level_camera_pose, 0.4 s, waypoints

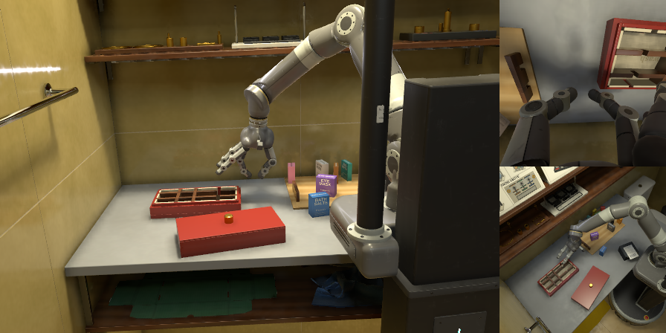R -2 501 1481, -9 99 12, -100 -9 -3, 19, tips 0 -22 176, 30 125 157, 0 20 178, -30 124 157. Camera 606, -1 31 95, 100 4 0
R500625620491599512400491497019t500500500i500500500m500500500r500500500

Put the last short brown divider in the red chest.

R535624621492598520400492497019
